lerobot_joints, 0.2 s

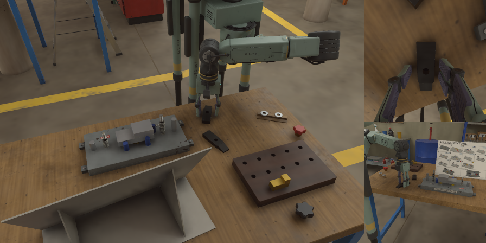R joints -28 109 73 143 65 85 -88, 404 -207 21, 0 0 -100, -50 -87 0, 54. Torso joints 559. Base. Camera 1218 -601 731, -72 26 -65, 36 93 -2
{"j1.pos": -27.7, "j2.pos": 108.9, "j3.pos": 72.5, "j4.pos": 143.3, "j5.pos": 65.0, "j6.pos": 85.1, "j7.pos": -87.6, "grip.pos": 45, "t1.pos": 558.8, "forward.pos": 0.0, "left.pos": 0.0, "turn_left.pos": 0.0}

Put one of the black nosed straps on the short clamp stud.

{"j1.pos": -27.7, "j2.pos": 108.9, "j3.pos": 72.6, "j4.pos": 143.3, "j5.pos": 65.0, "j6.pos": 85.1, "j7.pos": -87.6, "grip.pos": 16, "t1.pos": 558.8, "forward.pos": -0.1, "left.pos": -0.1, "turn_left.pos": 0.0}
